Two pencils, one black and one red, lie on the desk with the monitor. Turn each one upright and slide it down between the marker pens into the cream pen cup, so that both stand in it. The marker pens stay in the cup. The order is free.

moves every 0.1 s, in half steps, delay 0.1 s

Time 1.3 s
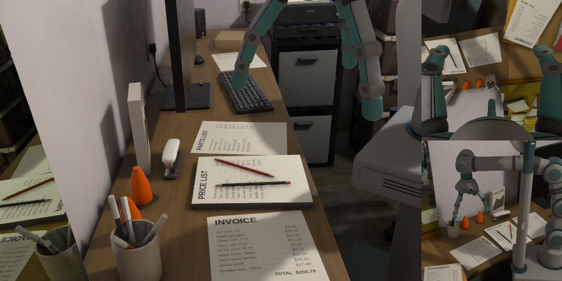C529 R532551378500600500437500422184t500394679i591553679m409553679e617481444

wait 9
R500500502t500501500i499500500m501500500
R501508512500496500500t500512500i490494500m510494500
R502520528500494500500
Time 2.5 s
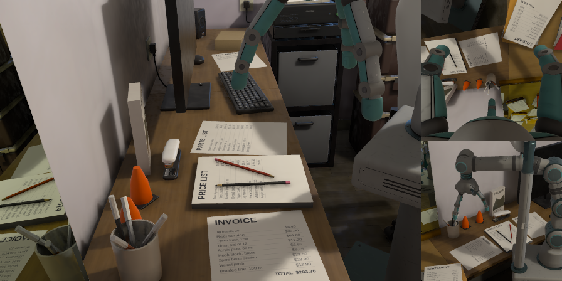C529 R532551379500600500437500422184t500396679i590552679m410552679e617481445

R502534546500490500500t500510499i491495499m509495499
R503544560500488500500t500507499i491495499m509495499
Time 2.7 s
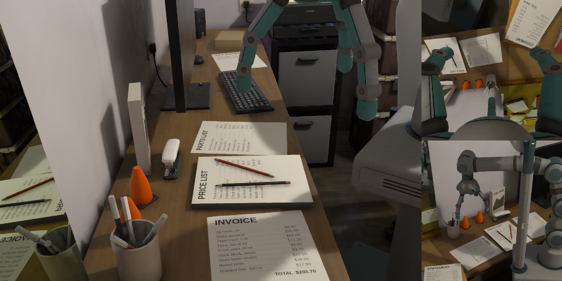C529 R533553381500600500439500421171t500405679i583548680m417548680e618481446

R504554571500486500500t500506500i490494500m510494500
R503560577500484500500t500506500i490494500m510494500
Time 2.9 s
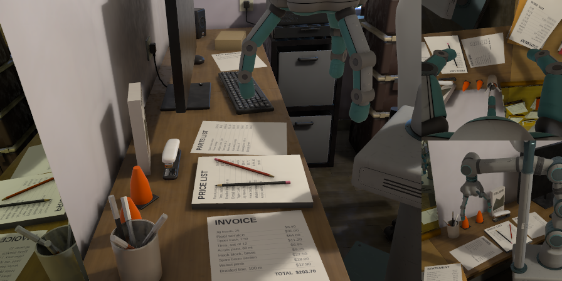C529 R533558388500600500443500418161t500409679i578545679m422545679e620480449

R503564577502484500500t500506500i489494500m511494500
R503566577502486500500t500507500i490494500m510494500
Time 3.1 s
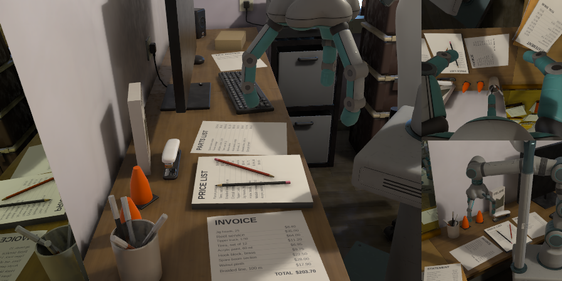C529 R533565396500600499448500415148t500413679i571541679m429541679e623480452

R503566577500486500500t500508500i490494500m510494500
R503566577500486500500t500509500i490494500m510494500
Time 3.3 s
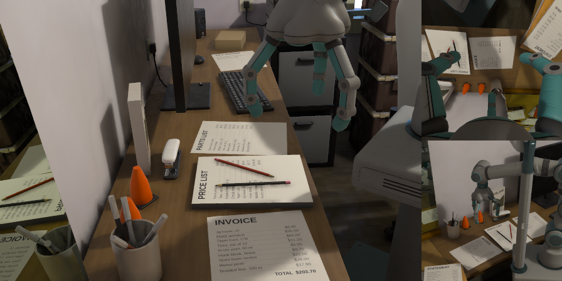C529 R534572404500600500453500412135t500418679i564537679m436537679e626481454

R504568575502486502500t500509500i490494500m510494500
R504570573502486502500t500509500i490494500m510494500
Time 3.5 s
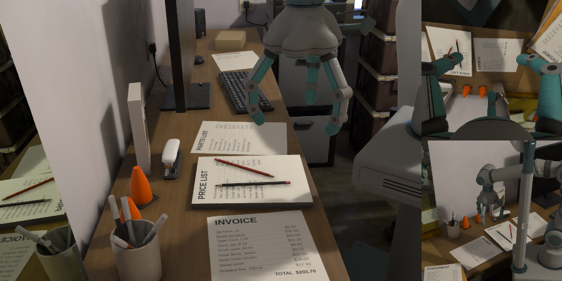C529 R534579413501600499458499409122t500423679i559534679m441534679e628481456

R504570573502486500500t500509500i490494500m510494500
R502570570502486500500t500509500i490494500m510494500
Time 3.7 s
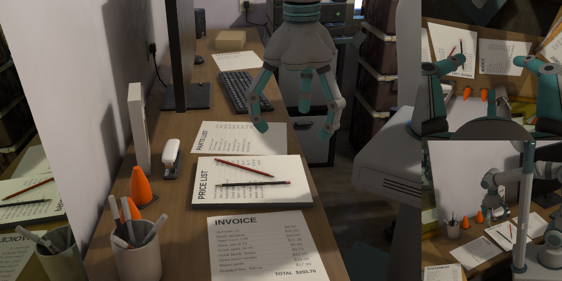C529 R534587421500600499463499407108t500429679i552530679m448530679e629481456

R502572568502486502500t500512500i490494499m510494499
R502574568502484502500t500512500i489494493m511494493
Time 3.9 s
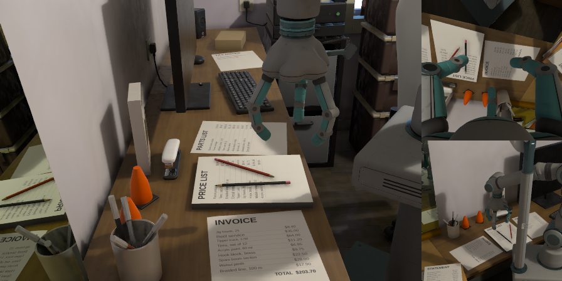C529 R535595429501600499468500405095t500435679i546527679m454527679e629482456

R504576567502484500500t500512500i490494489m510494489
R505578563502484500500t500512499i488493484m512493484
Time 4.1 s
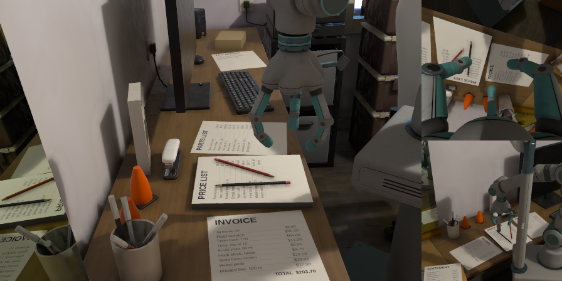C529 R535606438500600499476500403074t500445679i537521675m463521675e626482455

R503580560502482502500t500512494i490494489m510494489
R501582556502482502500t500512489i491495494m509495494
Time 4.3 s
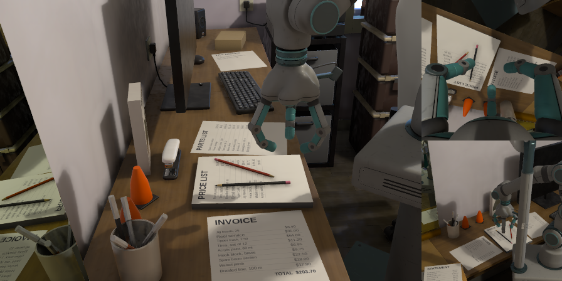C529 R535612443501600500480500402062t500451679i532518667m468518667e624483454

R502580546502482500500t500511486i498499498m502499498
R501574534500482500500t500512488i497498499m503498499
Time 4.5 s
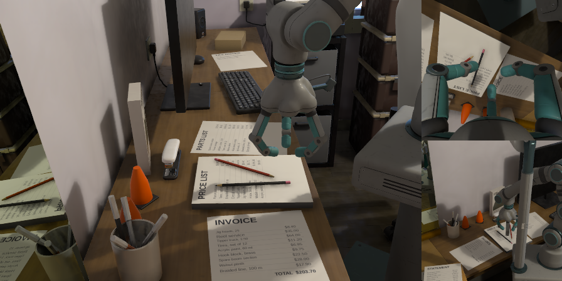C529 R536621450500600500487500401047t500459673i526515662m474515662e619484453

R500558520500484502500t500510493
R499540510502488502500t500505499i499500500m501500500
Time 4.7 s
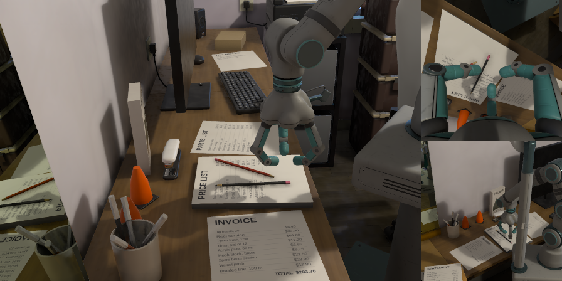C529 R536630454501600499494499400040t500467663i525514661m475514661e613485452

R500520502502492502500t500498502i493496496m507496496
Rt500495501i499500500m501500500
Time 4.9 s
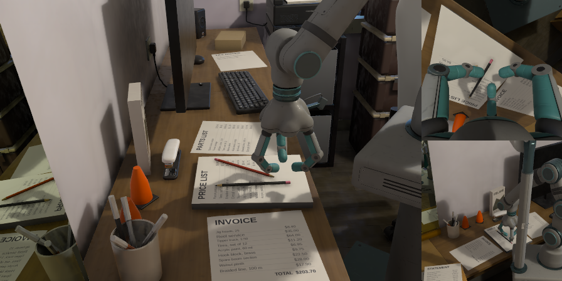C529 R536635455500600500500500400035t500472662i523513661m477513661e609487452

Rt500504498i499500500m501500500
Rt500505498i502501502m498501502
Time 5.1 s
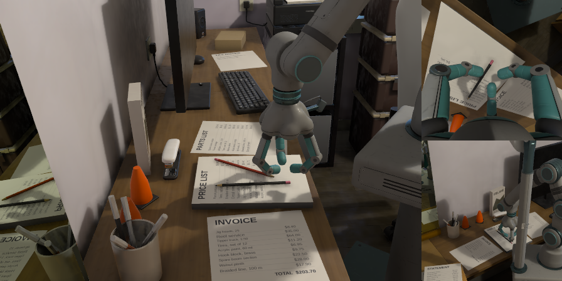C529 R536635455500600500501500400032t500469663i520512659m480512659e609487452

R500502500
R500514500
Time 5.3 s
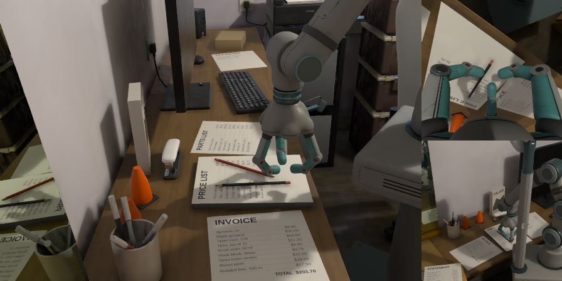C529 R536635455500600500501500400031t500473661i521513660m479513660e609487452

R500528500
R502540500500502500500
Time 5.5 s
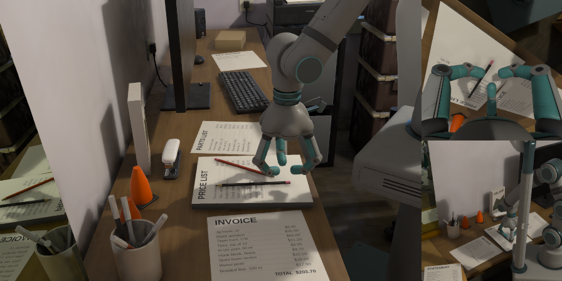C529 R536636455500600500501500400031t500474661i522513661m478513661e608487452

R502544500
R502536500
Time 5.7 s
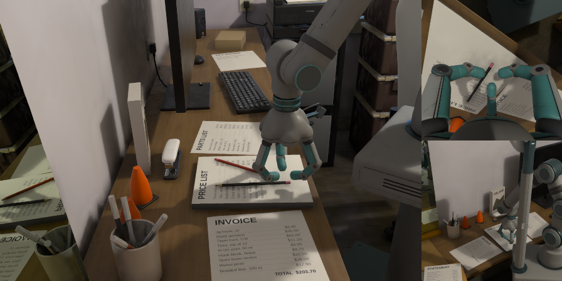C529 R536641455500600500500500400031t500474661i522513661m478513661e605488451

R500524500
R498510500
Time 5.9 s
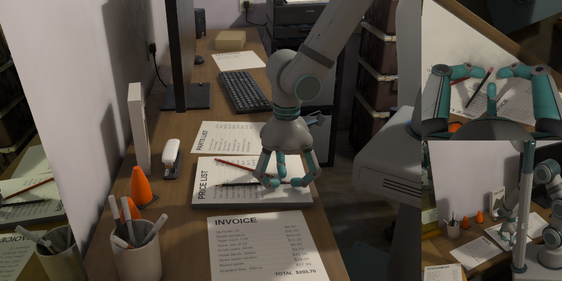C529 R536645455500600500500500400031t500474661i522513661m478513661e601490450

hold
hold
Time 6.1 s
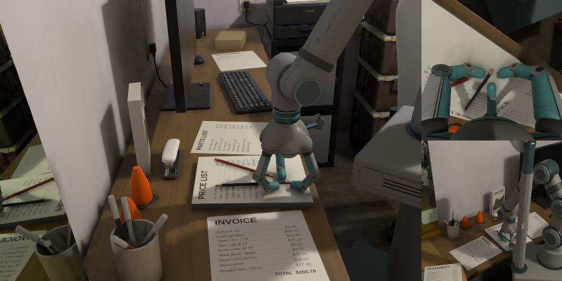C529 R536647455500600500500500400031t500474661i522513661m478513661e600490450

R502502500t500505500i496498500m504498500
hold
Rt500505500i496498500m504498500
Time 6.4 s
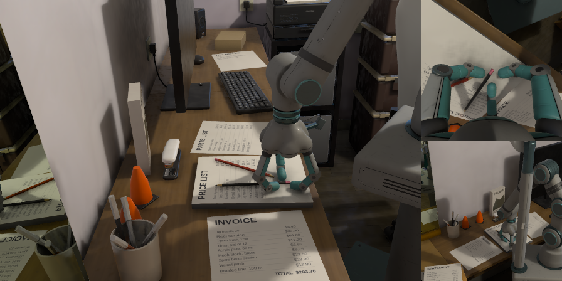C529 R536647455500600500500500400029t500475661i521512661m479512661e600490450

R500502500t500504500i496498500m504498500
Rt500504500i496498500m504498500
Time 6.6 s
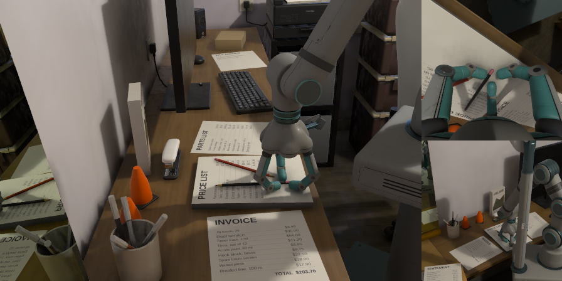C529 R536647455500600500500500400023t500479661i518511661m482511661e600490450

Rt500504500i496498500m504498500
Rt500504500i496498500m504497500
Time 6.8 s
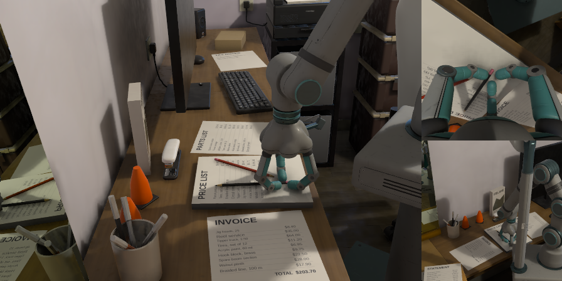C529 R536647455500600500500500400017t500482660i516509660m484509661e600490450

Rt500504500i496498500m504497500
Rt500504501i496498501m504498501
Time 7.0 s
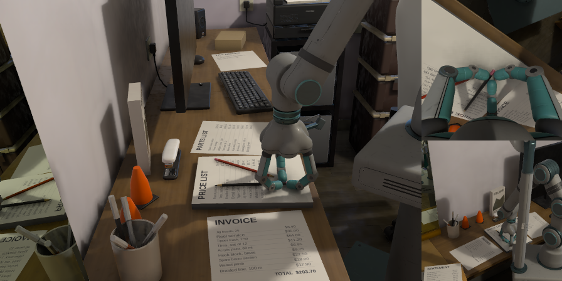C529 R536647455500600500500500400012t500484660i514508660m486508660e600490450

Rt500499500i496497500m504498500
Ri496497500m504497500
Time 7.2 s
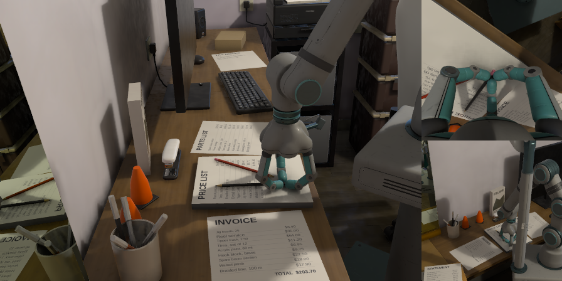C529 R536647455500600500500500400008t500486661i512507661m488507661e600490450

Ri496496500m505497500
R502496500i496497500m504497500
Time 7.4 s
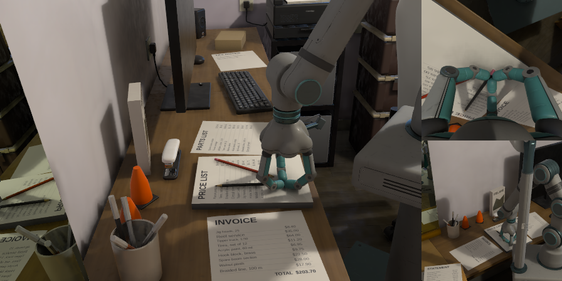C529 R536646455500600500500500400006t500484661i510506661m491506661e600490450

R502486500t500502499i499499498m501499498
R500474500t500504498i496498496m503498496
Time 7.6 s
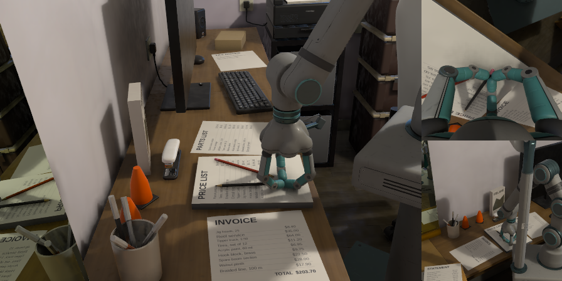C529 R536646455500600500500500400004t500484661i509505662m492505662e601490450

R498462500i496498495m504498495
R500462500t500504497i495497495m506497495
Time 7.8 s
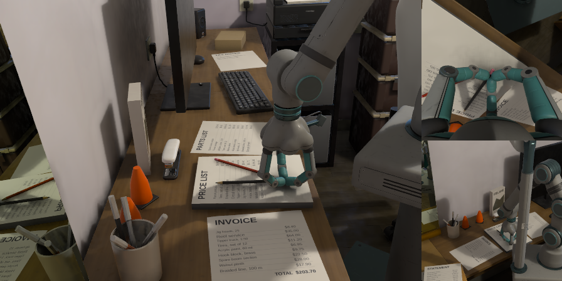C529 R536644455500600500500500400004t500484661i509505661m491505661e603489451

R500468500t500505497i494496495m506496495
R500482500i494496495m507496494
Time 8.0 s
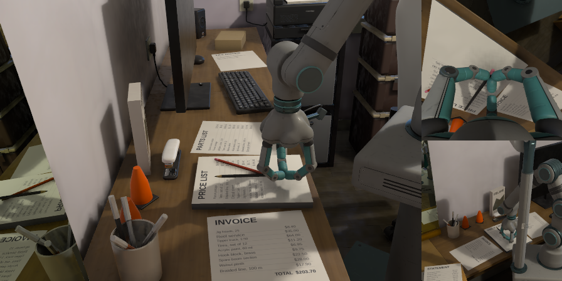C529 R536639455500600500500500400004t500485660i508505661m492505661e606488451

hold
hold
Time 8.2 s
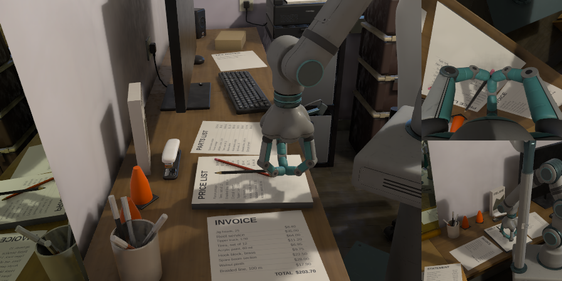C529 R536637455500600500500500400003t500485660i508506661m492505661e608487452

hold
R494482497
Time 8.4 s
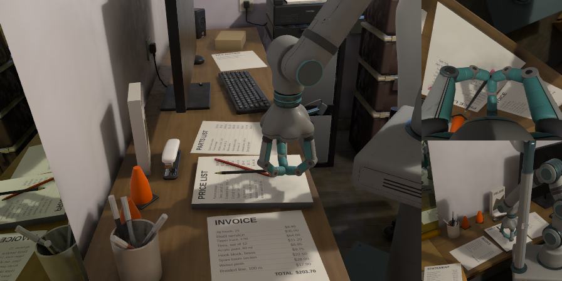C529 R536637455500600500500500400003t500485660i508506661m492506661e608487452

R487462493500504500500
R477440486497516506500
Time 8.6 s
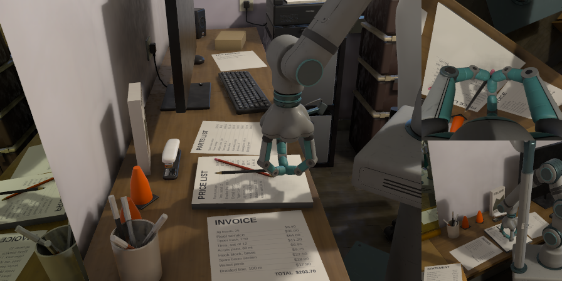C529 R535634454500600500499500400003t500485660i508506661m492506661e610486452

R472426479495530514500
R462418475490546521500
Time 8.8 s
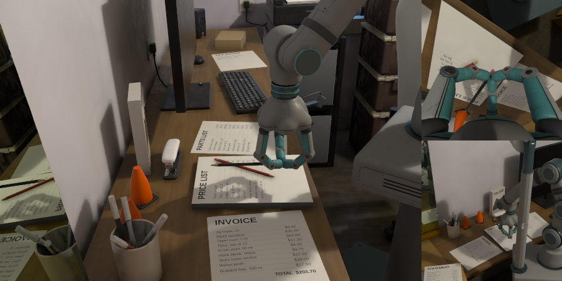C529 R533630453498600499495499400003t500485660i508506661m492506661e613485452

R456420472485558529500
R458428472479562530500
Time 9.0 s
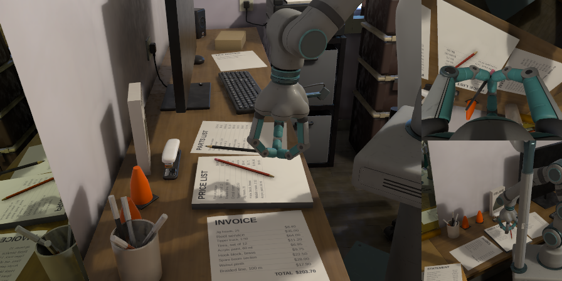C529 R529620450490599497478495403003t500485660i508506661m492506661e620484454

R462436473473562532500
R462444475469558531500
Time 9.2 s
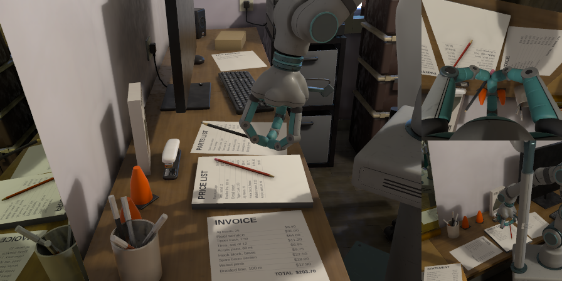C529 R524612447477597494457484411003t500485660i508506661m492506661e628483456

R462450475467554529500
R464456477464552527500
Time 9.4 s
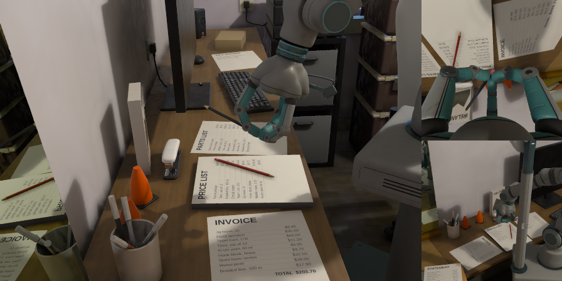C529 R519606444463593490441469425003t500485660i508506661m492506661e635483457

R466460477459546529500
R466462477461536529500
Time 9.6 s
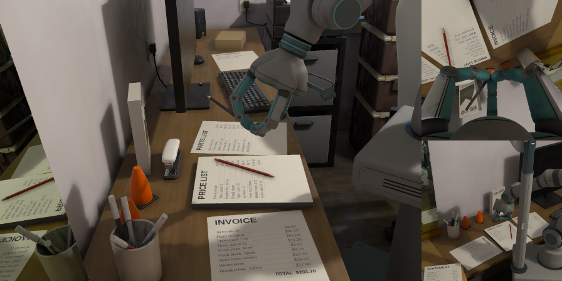C529 R514601441452587487432454443003t500485660i508506661m492506661e640484459

R466464475467526529500
R464464475473514532500
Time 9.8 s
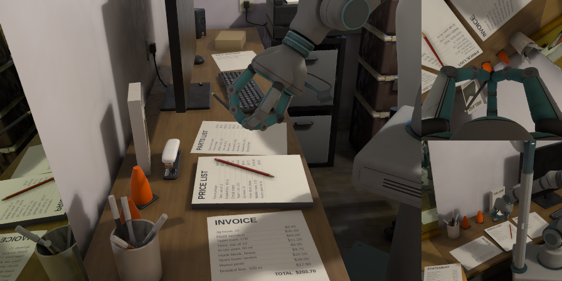C529 R509595438438576481432436465003t500485660i508506661m492506661e644485460

R464466475479506534500e508514505
R462468477479506534500e502520502
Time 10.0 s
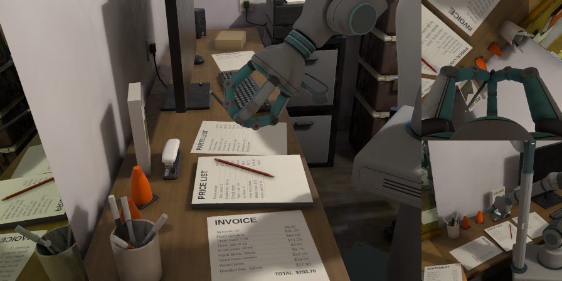C529 R506592436431569479436428472003t500485660i508506661m492506661e644486461

R462470473473508532500e488516499
R462472471458514526500
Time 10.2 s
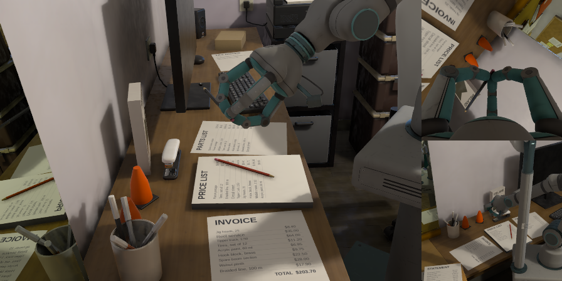C529 R501588433422558476446419480003t500485660i508506661m492506661e644488461

R460474470444518523500
R456474472432518518500
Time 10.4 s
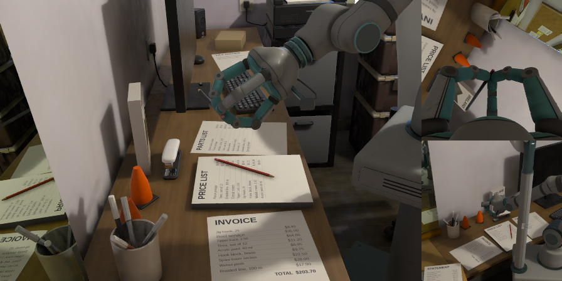C529 R497584430416546472454412495003t500485660i508506661m492506661e642489460

R456476470425516514500
R455478468421512511500
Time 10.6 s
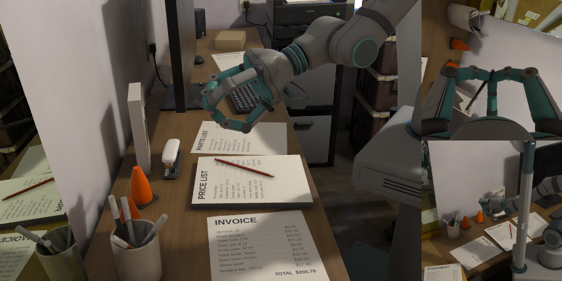C529 R492581427411532469460411521003t500485660i508506661m492506661e636489458

R451478468419510509500
R449480467417504505500
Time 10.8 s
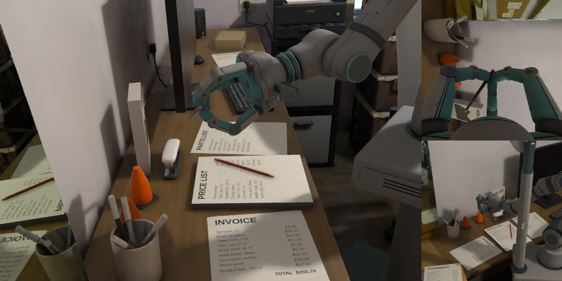C529 R487578424408519466466420548003t500485660i508506661m492506661e628490456

R449484467420498501500
R447486465422494497500
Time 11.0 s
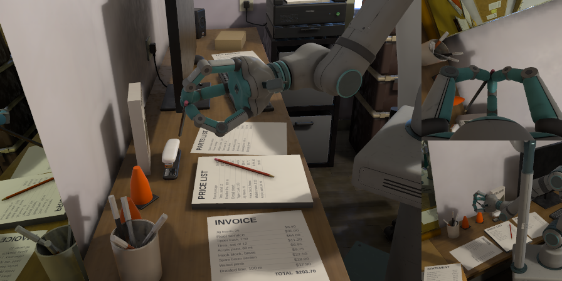C529 R481575420407506464468438572003t500485660i508506661m492506661e619492453

R445488465424492491500
R443494465431490484500
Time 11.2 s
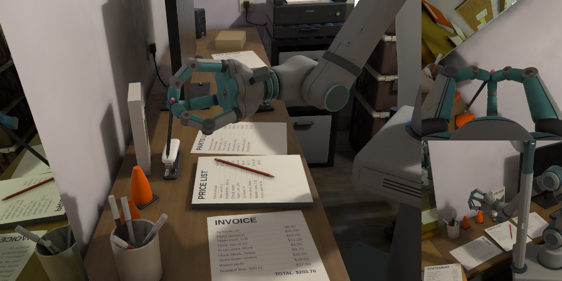C529 R475573416408496462466462586003t500485660i508506661m492506661e611495450

R445498463441490481500
R455502468461492485500
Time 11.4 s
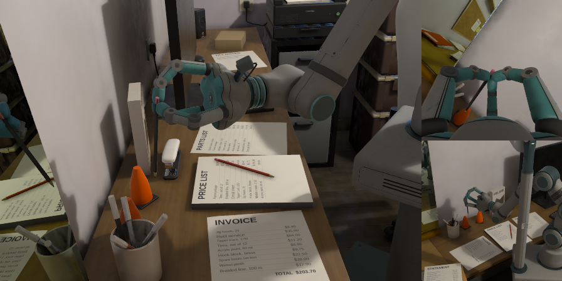C529 R467572411409490460460494592003t500485660i508506661m492506661e601499446

R466506477479494490500
R481504488
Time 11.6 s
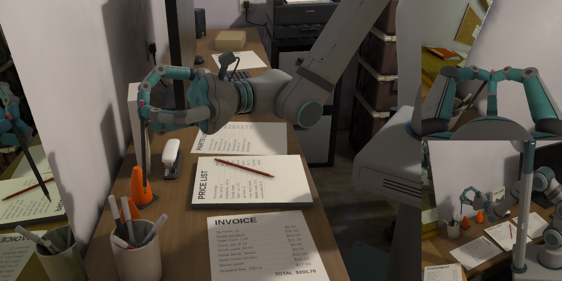C529 R463572408409490459458506591003t500485660i508506661m492506661e599499445

R494502495
hold
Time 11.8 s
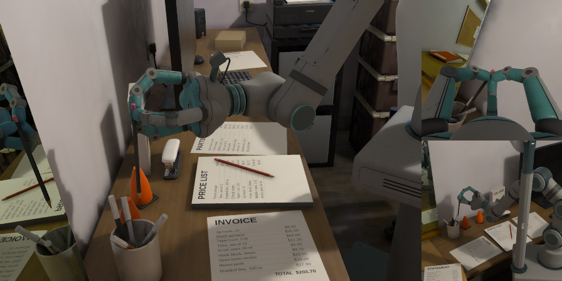C529 R461573407410490458457510590003t500485660i508506661m492506661e597500444

R500500500
R500502500
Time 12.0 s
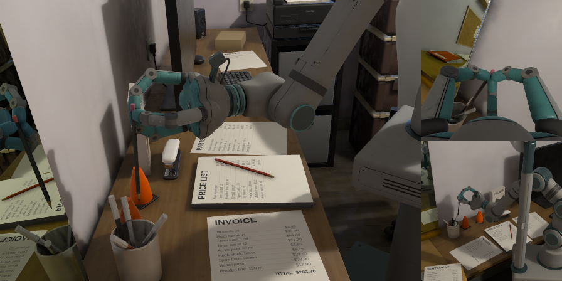C529 R461573407410490458457510590003t500485660i508506661m492506661e596500444

R498516500
R496534498
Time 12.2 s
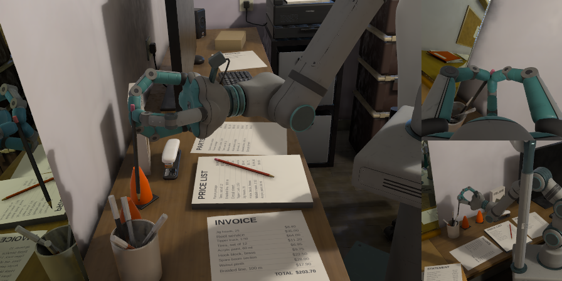C529 R461574407410490458457509590003t500485660i508506661m492506661e596501444

R492552495
R491562493498500498500
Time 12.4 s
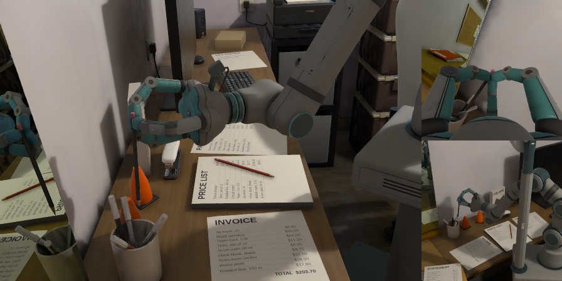C529 R460579406410490458457509590003t500485660i508506661m492506661e592504442

R493568491
R495568492500500500500
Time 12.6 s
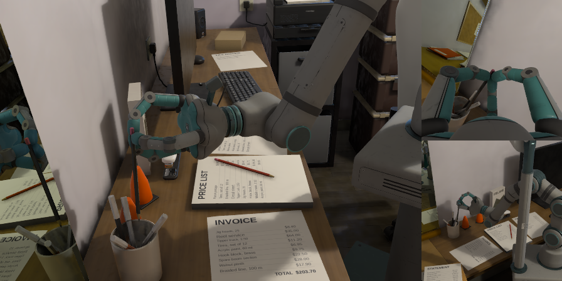C529 R459585406410491458457511590003t500485660i508506661m492506661e589506441

R497564492
R499558492
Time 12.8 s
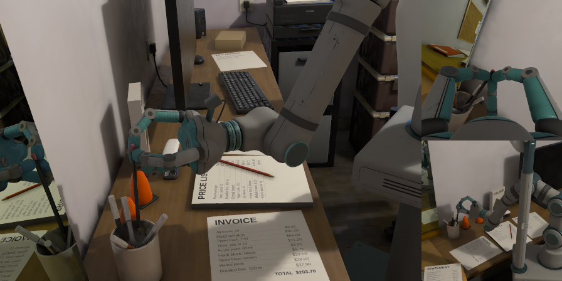C529 R458592405410491458457510590003t500485660i508506661m492506661e585510439

R499554494
R499548494
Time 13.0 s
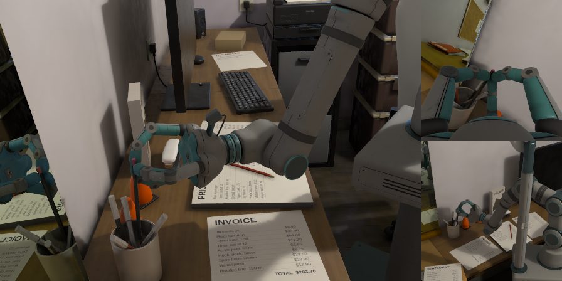C529 R458599404410491458457510590003t500485660i508506661m492506661e581514438

R498540496
R500534496
